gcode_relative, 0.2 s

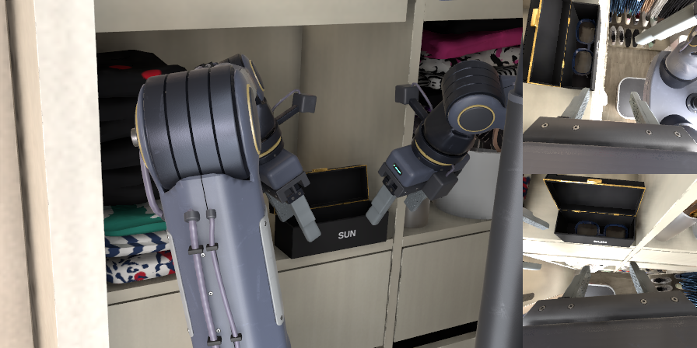R 322 -132 90, 55 3 -83, 15 -99 7, 64. L 363 2 76, 1 -48 -88, -100 0 0, 67. Camera -461 474 460, 85 -43 -32, -44 -90 3

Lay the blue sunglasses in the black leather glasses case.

T1 G91 G1 X-0.8 Y0.2 Z0.2
T2 G91 G1 X-17.6 Y-5.2 Z5.0 A1.9 B0.3 C0.0 S66.7
